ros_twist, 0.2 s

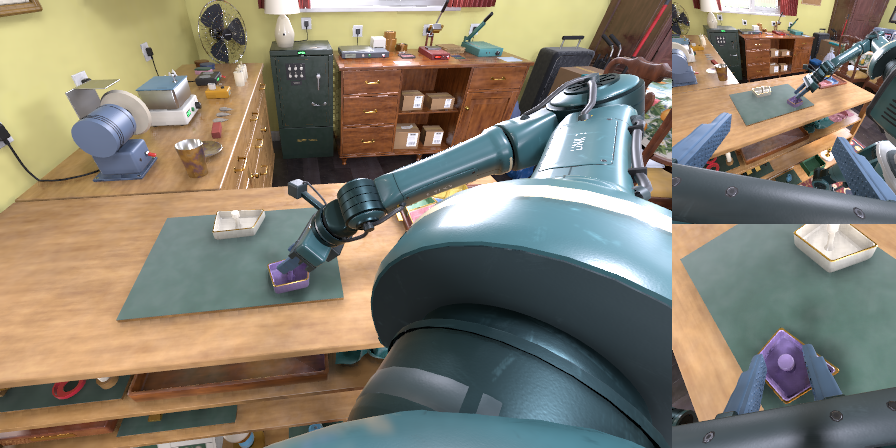R 395 -329 72, 61 21 -77, 34 -94 1, 40. L 356 287 364, 19 -94 -28, -98 -16 -13, 110. Base. Head -52 40. Camera 81 -68 491, 47 -61 -64, -79 -61 0

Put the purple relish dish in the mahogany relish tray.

right_twist: {linear: {x: 0.020, y: 0.008, z: -0.045}, angular: {x: 0.00, y: 0.00, z: 0.00}}
right_gripper: {position: 0.040}
left_twist: {linear: {x: 0.000, y: 0.000, z: 0.000}, angular: {x: 0.00, y: 0.00, z: 0.00}}
left_gripper: {position: 0.110}
cmd_vel: {linear: {x: 0.000, y: 0.000}, angular: {z: 0.00}}
head: {pan: 0.00, tilt: 0.00}
